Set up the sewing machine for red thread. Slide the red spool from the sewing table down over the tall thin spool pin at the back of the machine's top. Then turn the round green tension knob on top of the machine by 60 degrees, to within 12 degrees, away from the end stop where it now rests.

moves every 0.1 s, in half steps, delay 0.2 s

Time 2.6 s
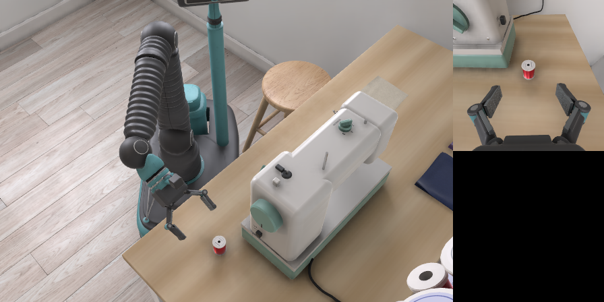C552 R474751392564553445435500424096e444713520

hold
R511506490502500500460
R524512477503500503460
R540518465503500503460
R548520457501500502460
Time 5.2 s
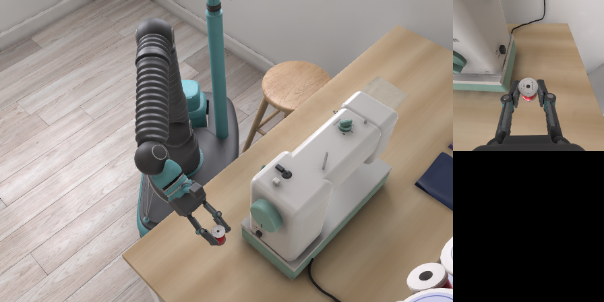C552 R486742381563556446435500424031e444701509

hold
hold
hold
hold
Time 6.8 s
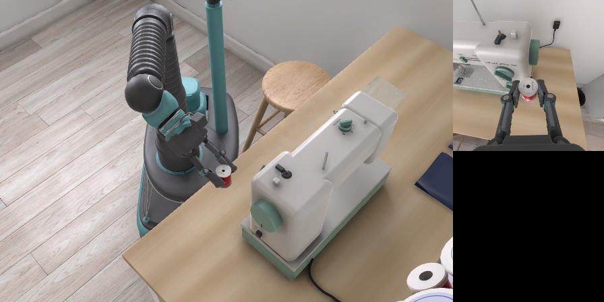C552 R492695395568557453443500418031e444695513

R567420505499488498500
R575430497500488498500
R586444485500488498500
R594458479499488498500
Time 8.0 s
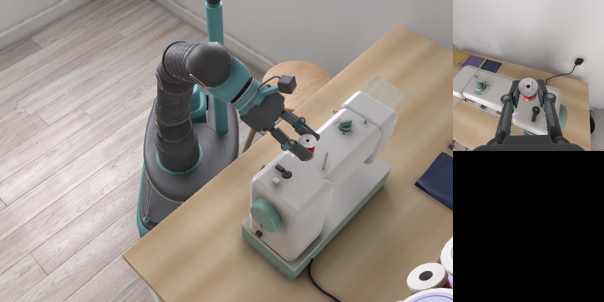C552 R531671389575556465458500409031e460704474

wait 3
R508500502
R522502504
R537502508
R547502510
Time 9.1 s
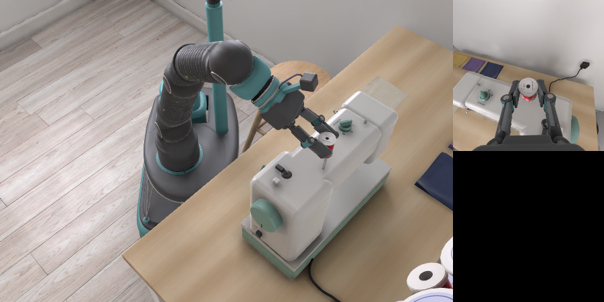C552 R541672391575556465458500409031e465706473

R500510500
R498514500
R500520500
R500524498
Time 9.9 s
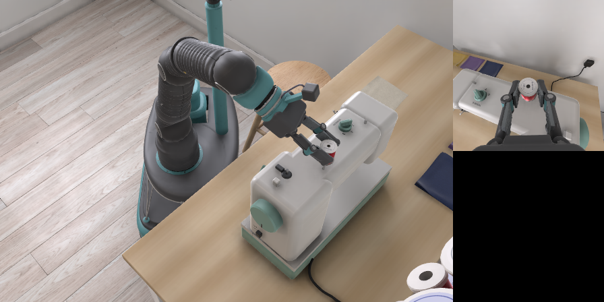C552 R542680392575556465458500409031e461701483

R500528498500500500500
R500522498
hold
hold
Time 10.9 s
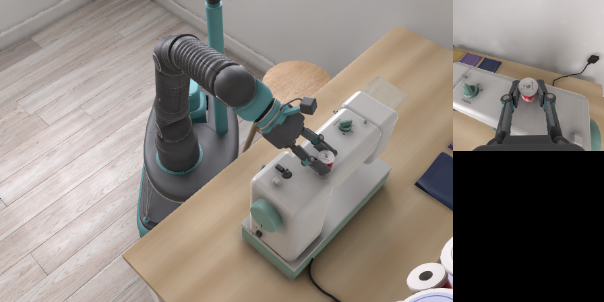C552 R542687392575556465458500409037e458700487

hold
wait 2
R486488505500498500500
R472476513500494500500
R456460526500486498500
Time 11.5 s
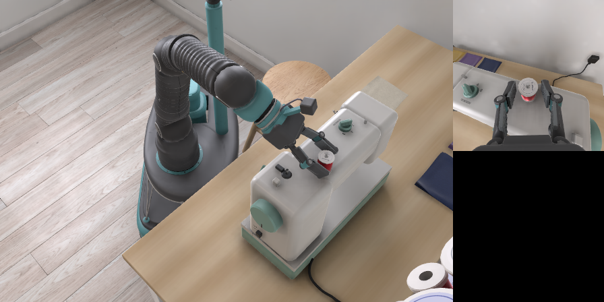C552 R542687392575556465458500409048e458700487

R456456536500480498500
R485472544500472498500
R522494549500464498472
R545508549500460498500
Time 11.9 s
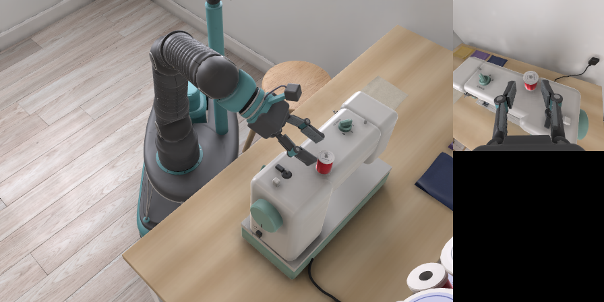C552 R534680397579555472466500406048e456699487

R549510550500460498500
R551512550500460498500
R552514548500460498500
R553520544500462498500
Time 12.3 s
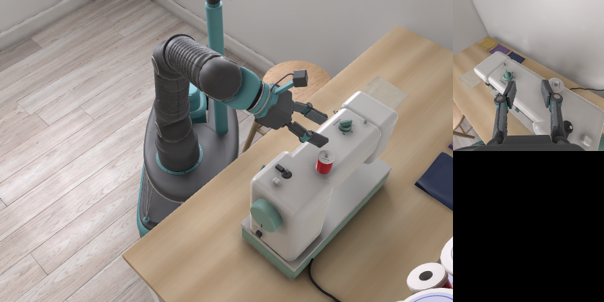C552 R543680408584554497497500400044e459701482

R552526538500466498500
R545524526500476498500
R531520514500488498500
R515512506500494498500
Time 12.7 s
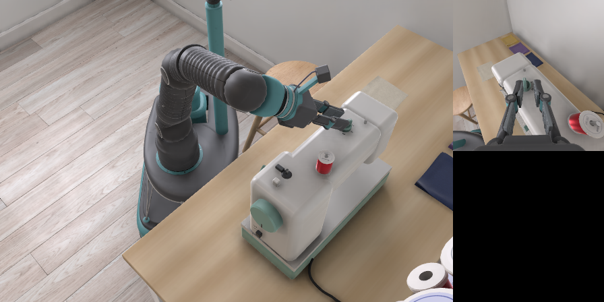C552 R553684417583553517520500402020e464704478

R503504503
hold
R500500500500502500480
hold
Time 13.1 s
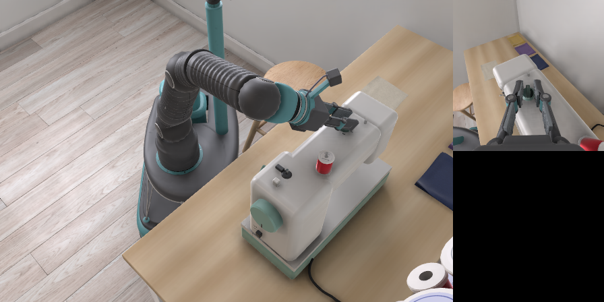C552 R557687419582553523527500404020e466705477

R500500500500500500500
hold
hold
hold
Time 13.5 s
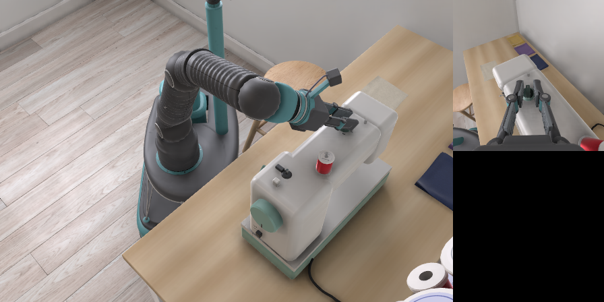C552 R557687419582553522526500403013e466704477

hold
hold
R499500498500508500500
R499500498500518500500
R500498498500528500500
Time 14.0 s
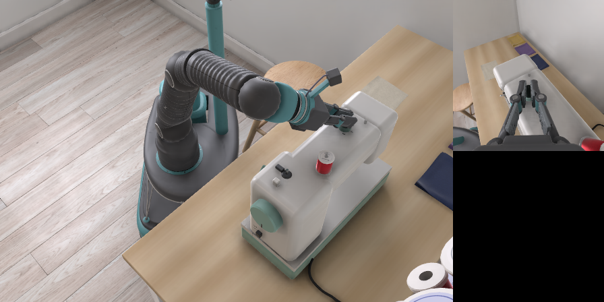C552 R557687419582553522526500403008e466704477

R500500498500534500500
R500500498502536500500
R500500498502538500500
R499500498502538500500
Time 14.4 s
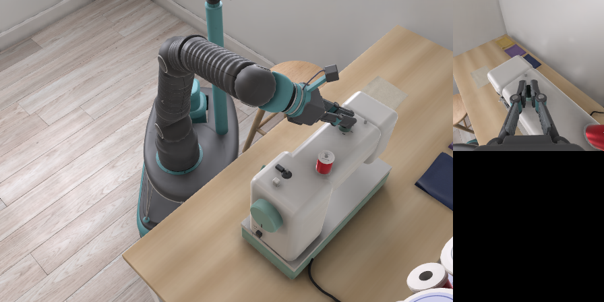C552 R557687419585552502503500400008e460699490

R500500498500538500500
R500500498500536500500
R500500498502536500500
R500500498502536500500
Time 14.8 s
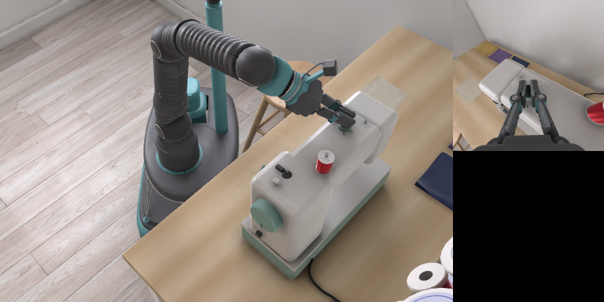C552 R557687419583552482479500402008e456697498

R500500498500536500500
R500500498500536500500
R500500498502536500500
R500500498502536500500
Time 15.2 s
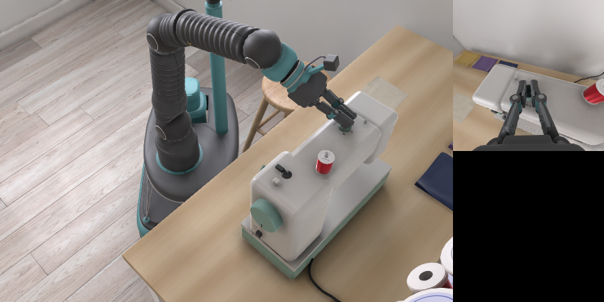C552 R557687419574553459452500413008e452696506

R500500498500534500500
R500500498500530500500
R500500498500522500500
R500500498500512500500
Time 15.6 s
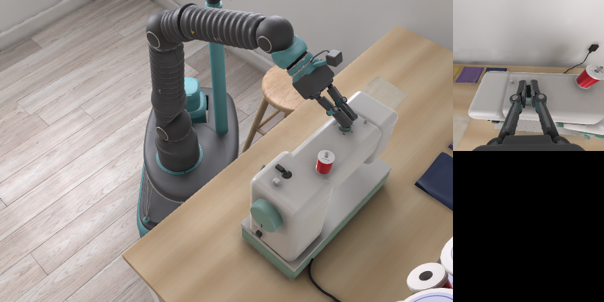C552 R557687419562553442432500427008e452695508

hold
hold
R499500498500502498512
hold
hold
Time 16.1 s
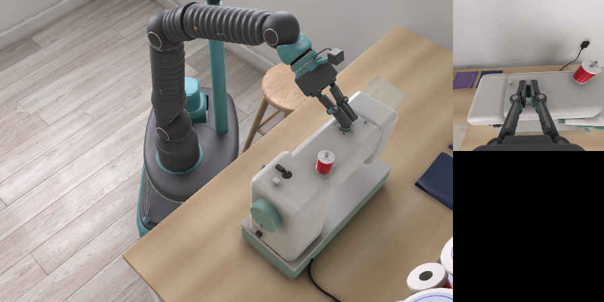C552 R557687419559552439428500430008e452695508

hold
R500500500
hold
R500498502502500500540
R492494508502500500540
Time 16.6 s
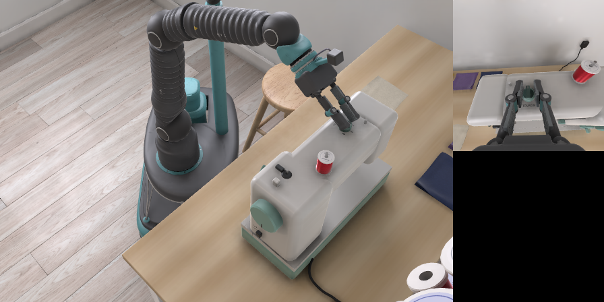C552 R557687419559552438428500431020e452695508

R483488516500500500540
R467474533500500500540
R455464546500500500536
R449458555
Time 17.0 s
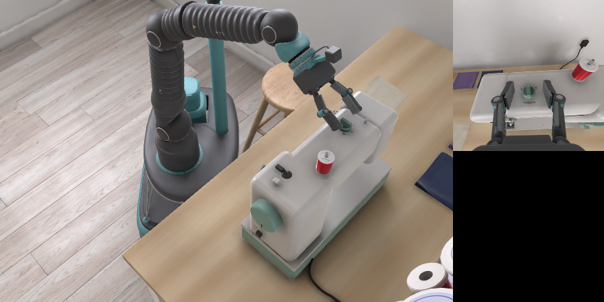C552 R555685421559553439428500431060e449695510

R452462552
R461470538
R476482523
R491494510
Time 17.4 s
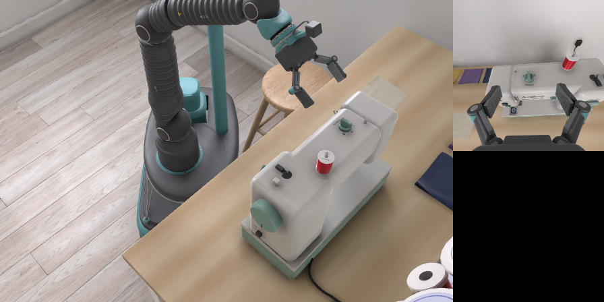C552 R545676432559552439428500431096e441695516

R497496503
hold
hold
hold
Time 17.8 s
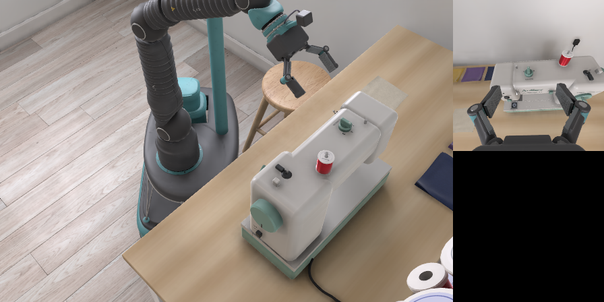C552 R543675434559553439428500431096e440695517

hold
hold
hold
hold
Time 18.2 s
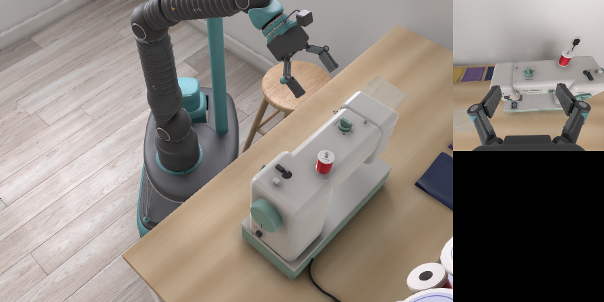C552 R543675434559553439428500431096e441695517

hold
hold
hold
hold
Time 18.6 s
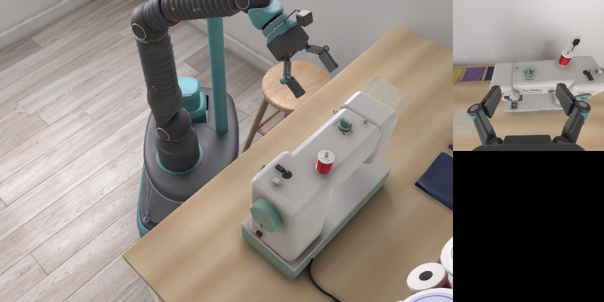C552 R543675434559553439428500431096e441695517

done
